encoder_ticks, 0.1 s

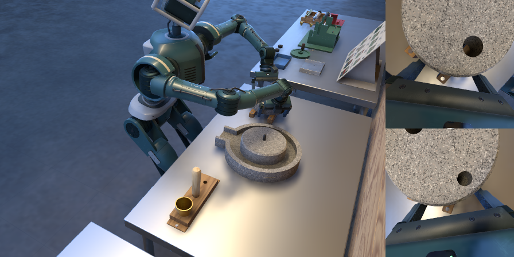R joints 86 -2 -96 64 -71 69 -57, 455 139 28, -19 35 -92, 88 48 0, 110. L joints 81 85 -93 126 91 -59 157, 375 285 29, 21 -35 -92, -87 -49 -1, 110. Torso joints 261. Base. Camera 712 -1120 887, -37 70 -61, 88 48 1
3032,2027,954,2781,1244,2835,1396,110,2972,3016,994,3476,3086,1379,3836,110,261,0,0,2048

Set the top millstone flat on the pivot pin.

3035,2013,956,2778,1245,2832,1409,110,2975,2991,1000,3474,3082,1375,3859,110,261,0,0,2048
